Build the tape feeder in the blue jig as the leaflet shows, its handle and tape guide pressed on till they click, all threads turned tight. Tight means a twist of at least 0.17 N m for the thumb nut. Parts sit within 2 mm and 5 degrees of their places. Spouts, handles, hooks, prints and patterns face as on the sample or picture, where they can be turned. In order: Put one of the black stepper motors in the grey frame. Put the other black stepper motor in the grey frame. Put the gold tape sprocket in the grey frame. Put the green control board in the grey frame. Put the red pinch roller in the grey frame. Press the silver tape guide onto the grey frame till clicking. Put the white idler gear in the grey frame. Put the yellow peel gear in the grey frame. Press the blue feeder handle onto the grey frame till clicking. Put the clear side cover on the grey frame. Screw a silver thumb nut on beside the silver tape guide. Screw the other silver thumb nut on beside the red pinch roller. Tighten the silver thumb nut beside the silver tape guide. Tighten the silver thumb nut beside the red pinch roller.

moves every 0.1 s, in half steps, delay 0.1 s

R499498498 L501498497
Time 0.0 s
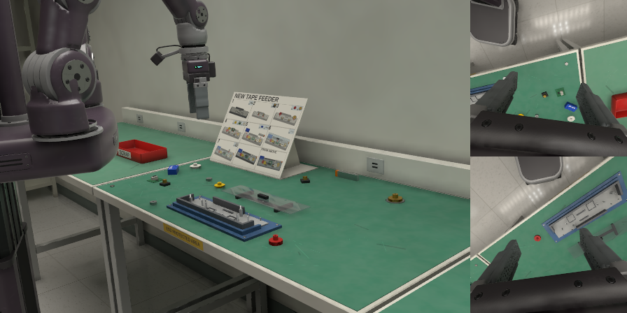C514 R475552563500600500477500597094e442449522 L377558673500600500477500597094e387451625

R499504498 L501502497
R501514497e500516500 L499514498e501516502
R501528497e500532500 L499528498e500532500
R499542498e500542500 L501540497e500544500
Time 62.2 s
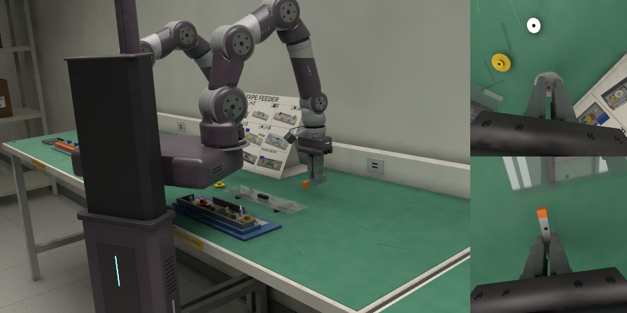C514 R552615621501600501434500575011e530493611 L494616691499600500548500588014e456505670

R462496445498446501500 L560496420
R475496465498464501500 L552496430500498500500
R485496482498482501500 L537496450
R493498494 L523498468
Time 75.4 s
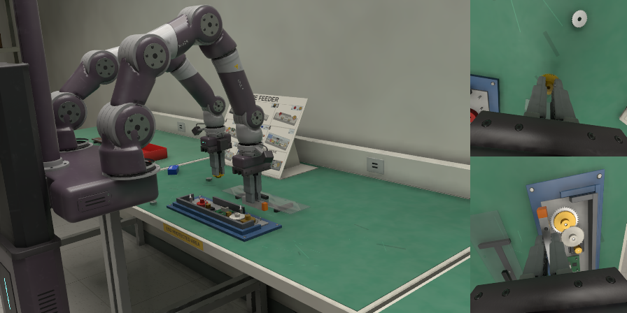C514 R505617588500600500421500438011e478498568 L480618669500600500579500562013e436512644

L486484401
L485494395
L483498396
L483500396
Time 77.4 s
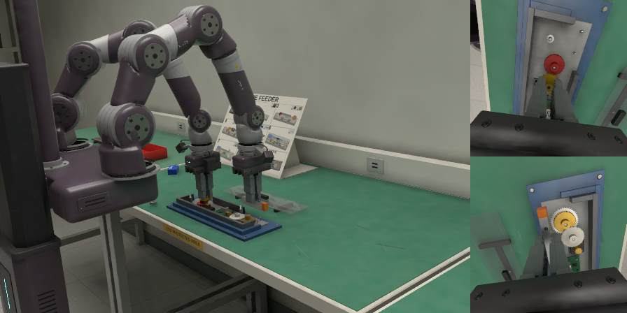C514 R506617588500600500421500438011e478498568 L471621614500600500579500562013e437503613

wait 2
L496498500
hold
L497500497
hold
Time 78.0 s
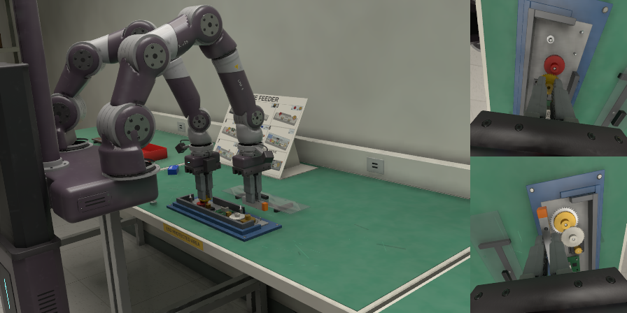C514 R506617588500600500421500438011e478498568 L471621614500600500579500562013e436503613

L499498498
L499498498
L502498499
hold
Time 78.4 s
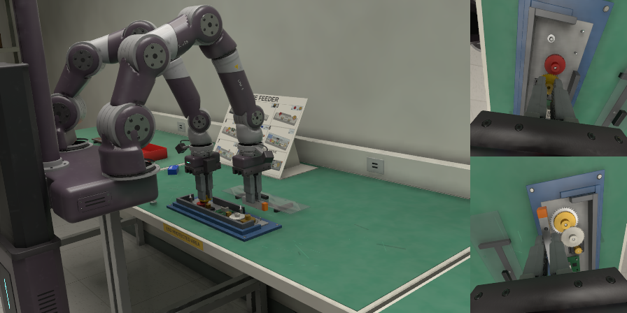C514 R506617588500600500421500438011e478498568 L471621614500600500579500562013e437503613

L498502501
L496506502
L496506502
hold
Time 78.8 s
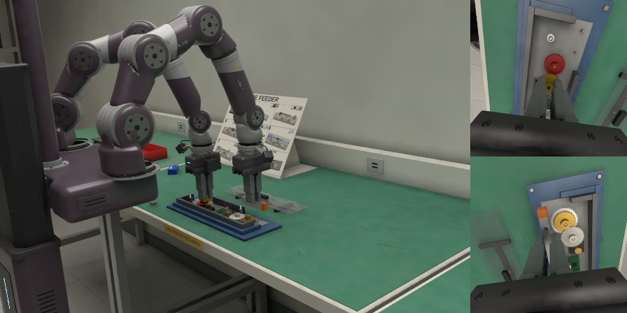C514 R505617588500600500421500438011e478498568 L471621614500600500579500562013e437504613

hold
hold
L497504499
L497510499
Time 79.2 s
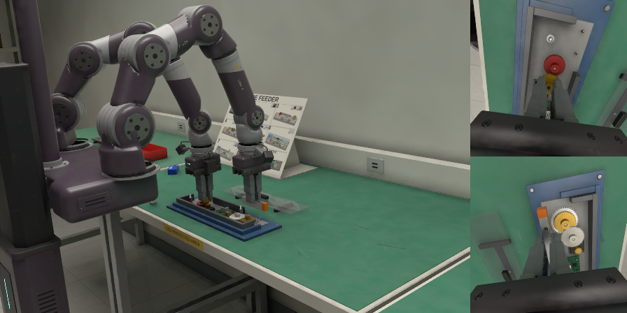C514 R506617588500600500421500438011e478498568 L471622614500600500579500562013e437504613

L498512501
L498510501
hold
L497502499502500499510
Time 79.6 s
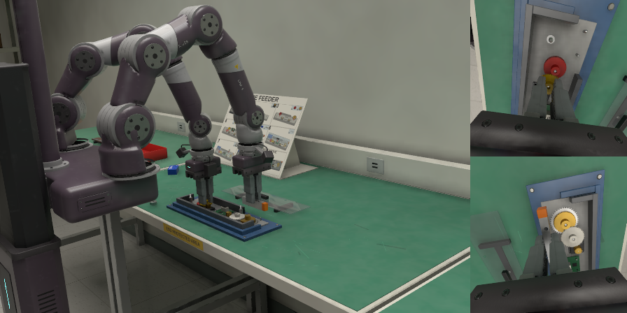C514 R506617588500600500421500438011e478498568 L471624614500600500579500562013e438506613

L497500499502500499507
L497500499500500500500
hold
hold
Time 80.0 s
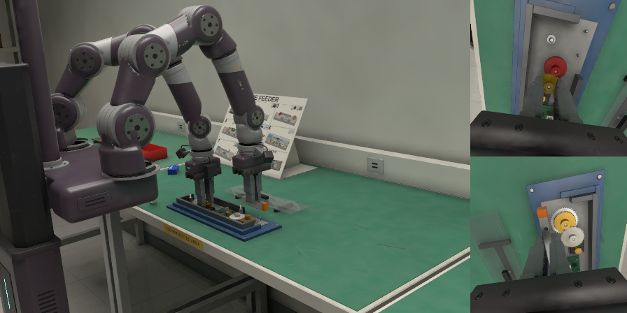C514 R506617588500600500421500438011e478498568 L471625614500600500579500562020e438506613

L498498501
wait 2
L497496499
L497486499
L497476503500498500540
L491464524500488500540
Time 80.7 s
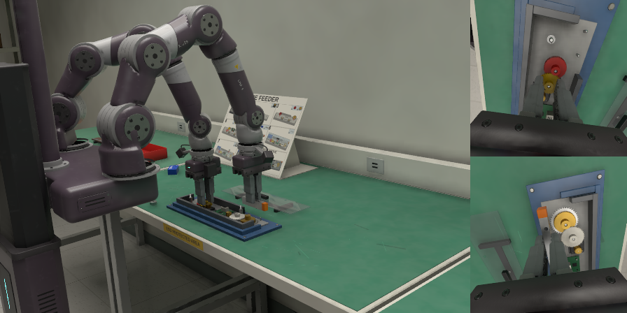C514 R506617588500600500421500438011e478498568 L471624614500600500579500562020e438506613

L480460549500474500537
L472470574500458500500
L464486594500444500500
L462494605500438500500
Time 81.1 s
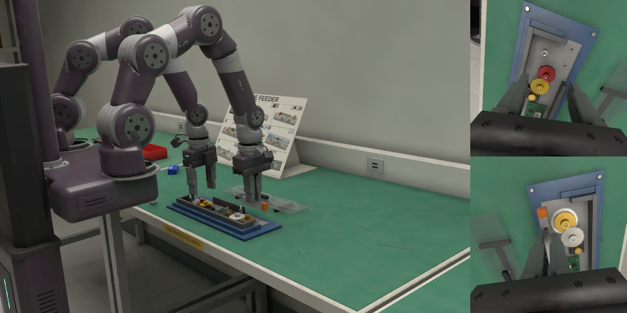C514 R506617588500600500421500438011e478498568 L468617623500600500567500574062e433500619

L462498605503438501500
L462500605503438501500
L460500606503438501500
L460498606501438502500
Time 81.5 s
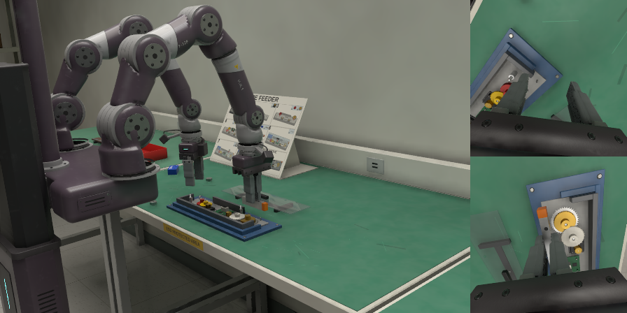C514 R506617588500600500421500438011e478498568 L461617645500600500528500596062e428499632

L460498606501438502500
L463500607503438501500
L462500605503438501500
L462500605503438501500
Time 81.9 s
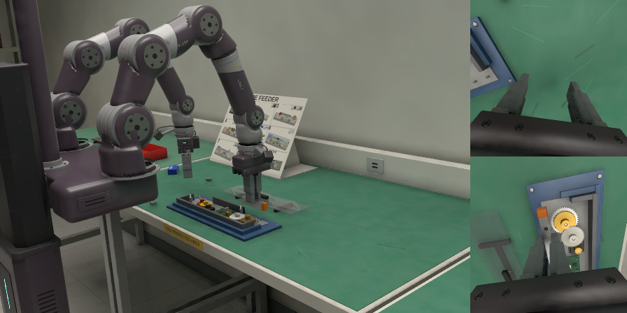C514 R505617588500600500421500438011e478498568 L455616665500600499489501599062e423501645

L462500605503438501500
L463500607503438501500
L463498607503440501500
L462500605503438501500
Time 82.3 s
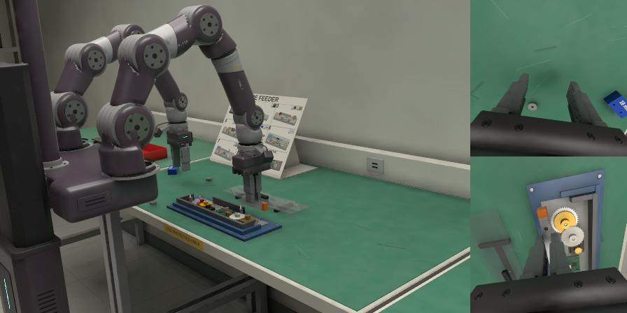C514 R505617588500600500421500438011e478498568 L447616687500600499447501585062e418505657

L462500605502438499500
L462500605502438499500
L463502603503438501500
L467508592503438501500
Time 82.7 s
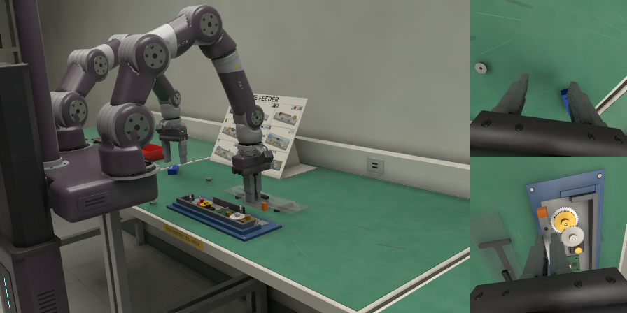C514 R505617588500600500421500438011e478498568 L440616709500600499416501554062e412513669

L474512578503440501500
L483516550503454501500
L491516524503468501500
L497510508502484499500
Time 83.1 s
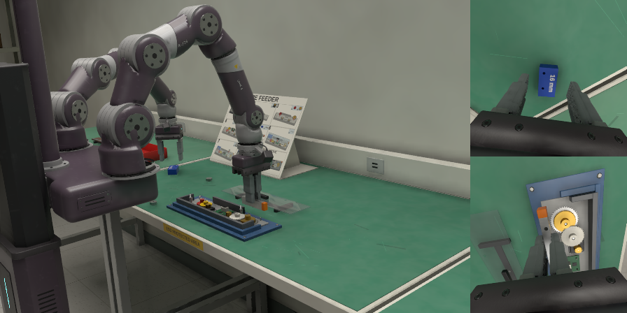C514 R505617588500600500421500438011e478498568 L434618727500600499401500514062e409523677

hold
hold
hold
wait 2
L500498496
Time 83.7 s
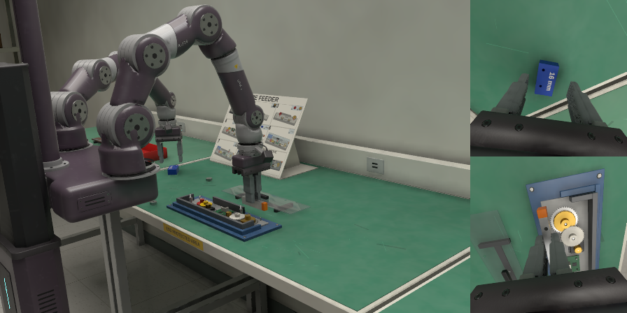C514 R505617588500600500421500438011e478498568 L434620730500600500400500504062e408525678

hold
hold
hold
R502510499
R503522501
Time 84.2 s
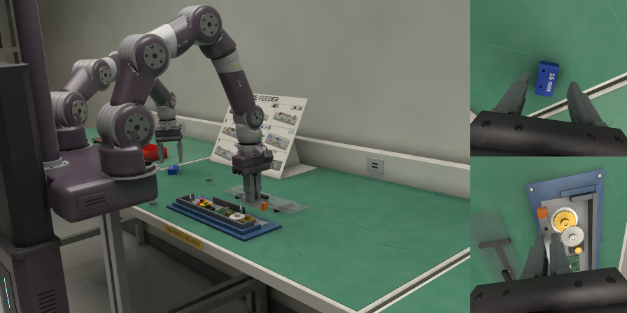C514 R505617588500600500421500438011e478498568 L434620729500600500400500504062e408524677

R502526499
R500522500
R499514498
R498510496
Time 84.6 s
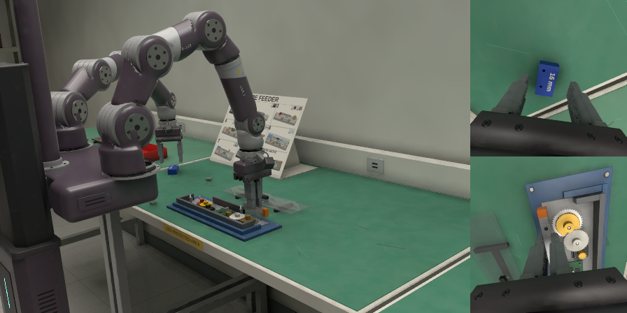C514 R506622588500600500421500438011e481502569 L434620729500600500400500504062e408524677

R498506496
R499506498
R500504500
hold
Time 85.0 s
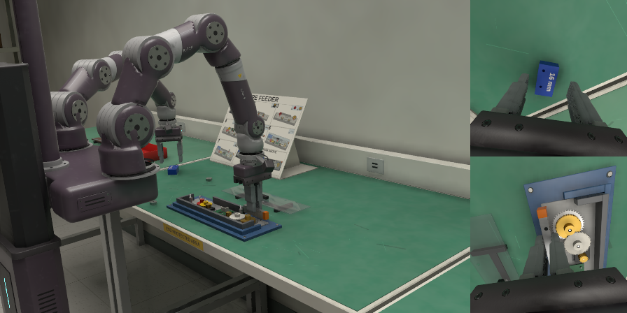C514 R506624588500600500421500438011e481503570 L434620729500600500400500504062e408524677

hold
hold
R496498502
R496498500
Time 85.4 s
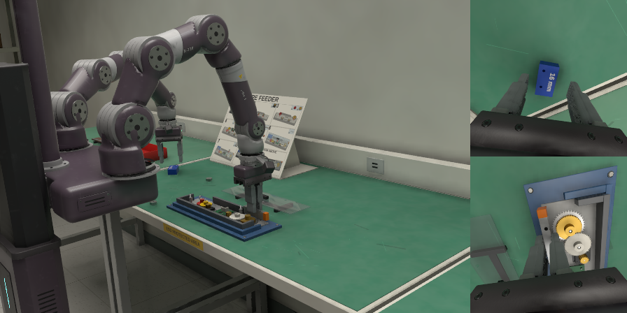C514 R506624588500600500421500438011e482504570 L434620729500600500400500504062e408525677

hold
R497498497
hold
R499498498
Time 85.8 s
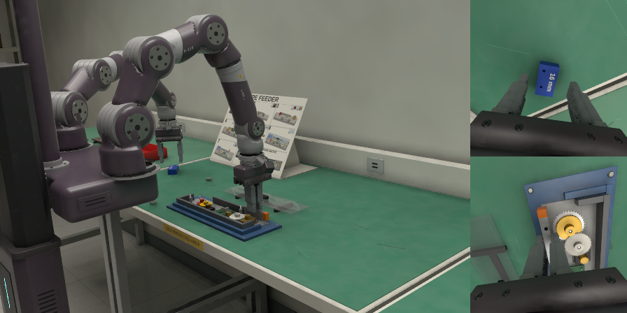C514 R506624588500600500421500438011e481504570 L434620729500600500400500504062e408524677

hold
R502498499
R500500500
R498502501
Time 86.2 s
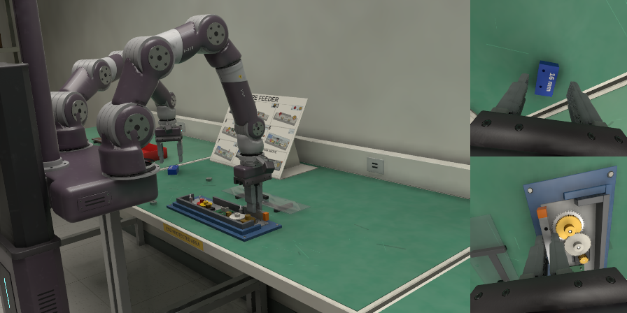C514 R506624588500600500421500438011e482504570 L434620729500600500400500504062e408524677

R497502499
hold
hold
hold
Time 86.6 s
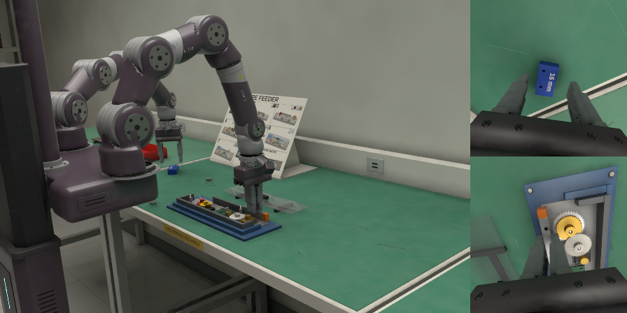C514 R506625588500600500421500438011e482504570 L434620729500600500400500504062e408525677

R500502500
R499506498
R499510498
R499512498
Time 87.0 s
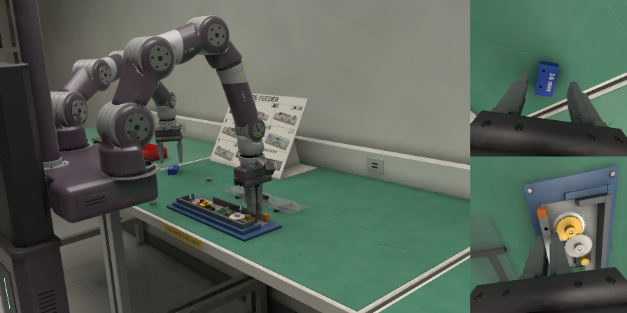C514 R506625588500600500421500438011e482505570 L434620729500600500400500504062e408524677

R499518498
R499522498
R499526498
R500526500
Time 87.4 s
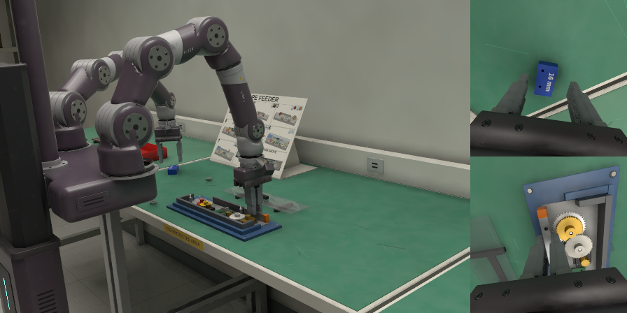C514 R506626588501600500421500438011e483505571 L433620729500600500400500504062e409525678

R500528500
hold
hold
hold
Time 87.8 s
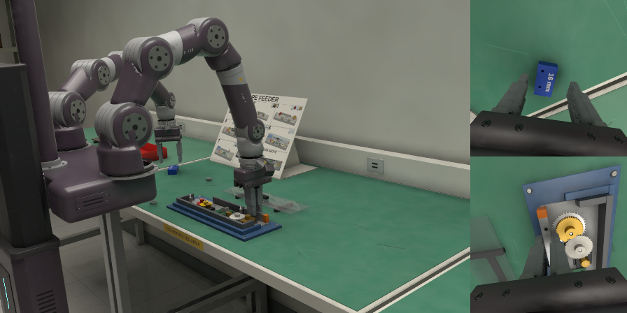C514 R506626588500600500421500438011e483506571 L433620729500600500400500504062e409525678

R500516500 L504522500
R500510500 L505546502
R500504500 L506546504
R500500500 L503528503
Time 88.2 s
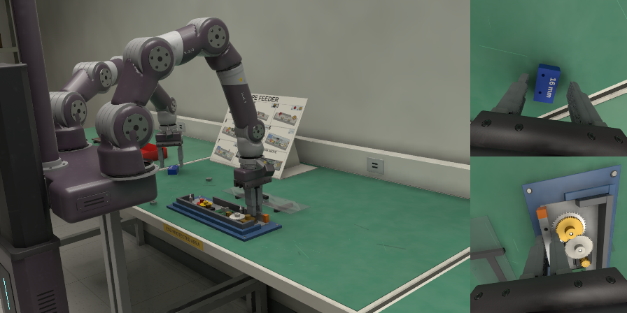C514 R506626588500600500421500438011e483506571 L434626730500600500400500504062e409529679

R500498500 L502512499
R500496500500500500510 L499502498500500500460
R500496500500500500507 L499500498500500500460
L499498498500500500460
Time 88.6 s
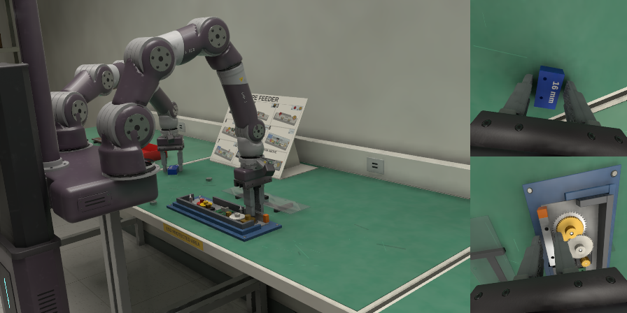C514 R506626588500600500421500438020e482505571 L434629730500600500400500504036e410532679

L499498498500500500490
L499498498502500499490
L499498498502500499490
hold
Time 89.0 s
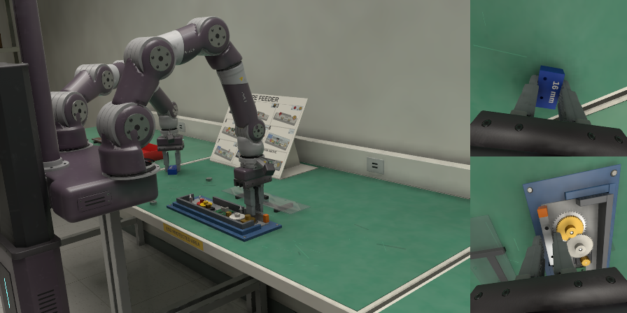C514 R506626588500600500421500438018e482505571 L434629730500600500400500504033e409532679

hold
R499496498 L499496498500502500500
R499488498 L500486496500512500500
R499476503500500500526 L500472496500526500500
R503464521 L503452488500542500500
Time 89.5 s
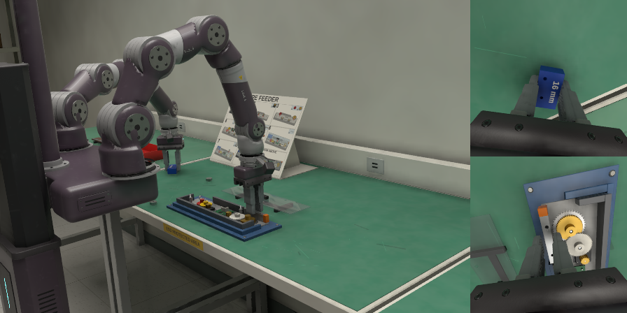C514 R506624588500600500421500438018e482504570 L435628730500600500400500510033e409531679

R507458545 L507438477500554500500
R514470575 L517440450500560500500
R518486597 L527452424498562501500
R521496609 L536470405498562501500
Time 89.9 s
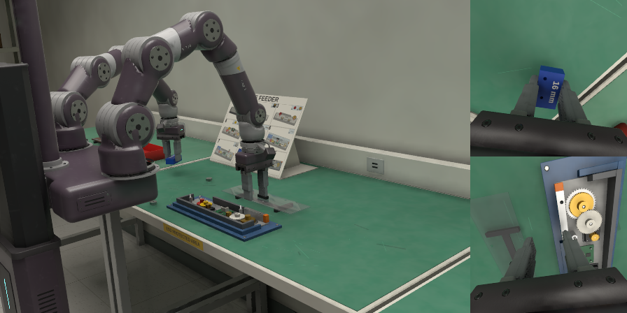C514 R508617600500600499421500438044e479502573 L437617723500600501412500547033e410520675

R520498607 L539486397498562501500
R516502598 L539496392498562501500
R513504582 L538498390498562501500
R510508555 L540496390498562501500
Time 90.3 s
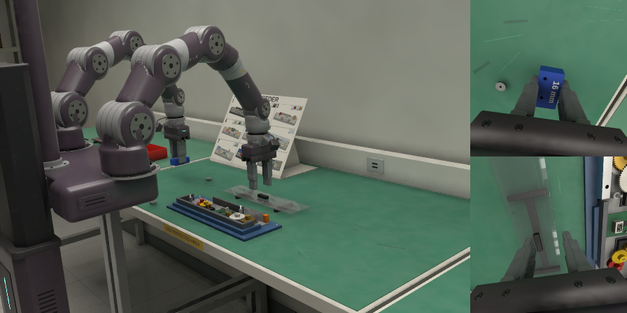C514 R512618622500600498421499438044e479510584 L445614702500600501441499581033e415509664

R505512531 L540496390497560499500
L539498388497562499500
R501502502 L538498390499562498500
L539498392500562500500
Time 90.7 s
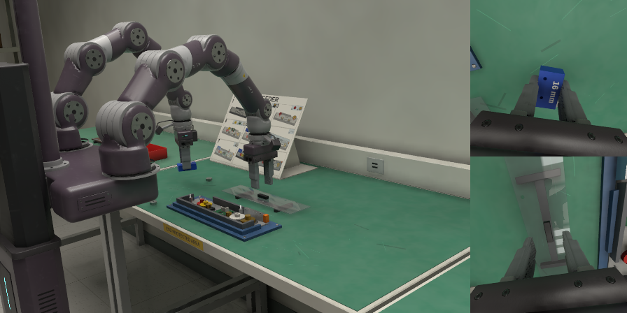C514 R514619628500600499421499438044e480515589 L453614679500600500482499598033e420503652

L539500392498562501500
L541500391498562501500
L540500390497560499500
L540500390497562499500
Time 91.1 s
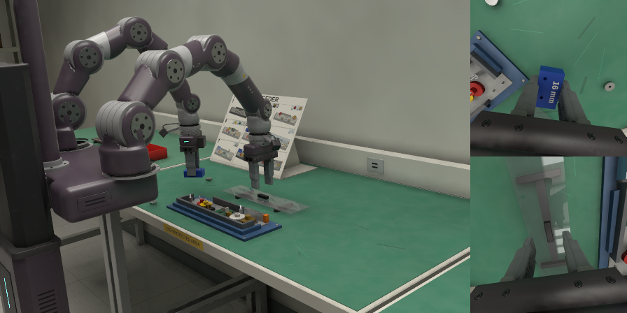C514 R514619628500600499421500438044e480516589 L460614660499600501521499598033e426500639

L538502395497562499500
L533510408497562499500
L525520429497558499500
L514524458498546501500
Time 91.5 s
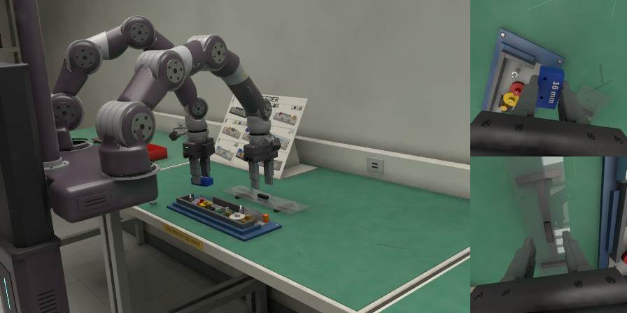C514 R514619628500600499421500438044e480516589 L468616637500600500565500576033e431500627

L504522485500532500500
L499512498499516498500
hold
hold
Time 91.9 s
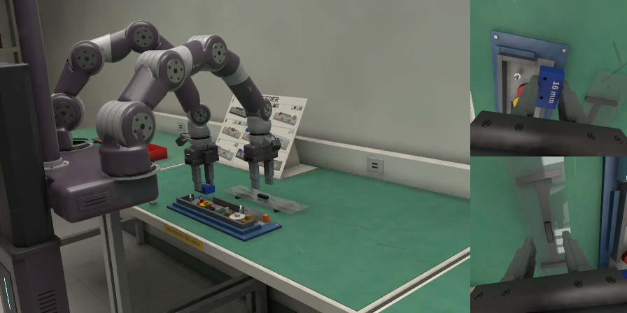C514 R514619628500600499421500438044e480516589 L469620634500600500579500561033e434503625

L499498498
hold
hold
hold
R499498498
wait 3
L497510499
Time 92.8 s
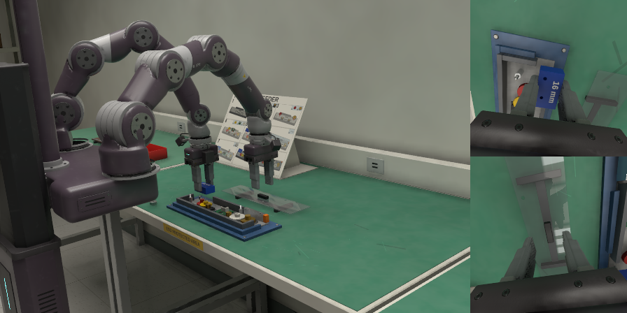C514 R514619628500600499421500438044e480516589 L469620634500600500579500562033e434503625

L497520499
L497522499500502500500
L499516498
L499510498
